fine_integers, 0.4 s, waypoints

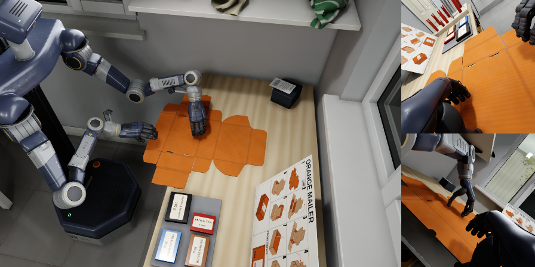R 427 38 835, 53 18 -83, 79 26 56, 62, tips 15 9 124, 21 85 125, 3 85 125, -12 86 122, -28 90 109. L 616 139 825, 0 0 -100, -33 94 0, 62, tips 15 -9 124, 21 -85 125, 4 -85 125, -12 -86 122, -28 -88 109. Base. Camera 854 -753 1872, -15 63 -76, 98 21 -1
42740,3780,83453,15908,22008,6740,6159,1507,852,12441,2108,8519,12500,346,8503,12542,-1227,8647,12158,-2820,9035,10888,61597,13871,82543,5313,-30951,-72,6178,1513,-852,12423,2094,-8529,12498,404,-8531,12516,-1230,-8614,12152,-2776,-8812,10950,0,0,0

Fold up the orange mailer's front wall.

43227,4612,80443,15891,22018,6759,6090,1523,862,12454,2003,8430,12502,415,8513,12530,-1231,8630,12157,-2820,9047,10903,61540,13772,80227,5330,-30949,-31,6199,1526,-833,12422,2074,-8483,12481,423,-8562,12545,-1235,-8664,12152,-2771,-8875,10872,31,6,1
